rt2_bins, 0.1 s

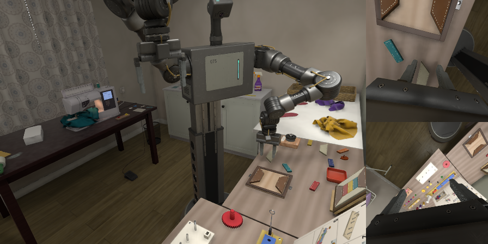R 483 -413 548, 0 0 -100, 0 100 0, 110. L 301 154 56, 2 1 -100, -84 -55 -2, 49. Base. Camera 1072 -565 680, -87 30 -38, 35 93 -8

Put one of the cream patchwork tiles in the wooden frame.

0 128 128 128 128 128 128 0 119 141 128 128 128 128 141 128 128 128
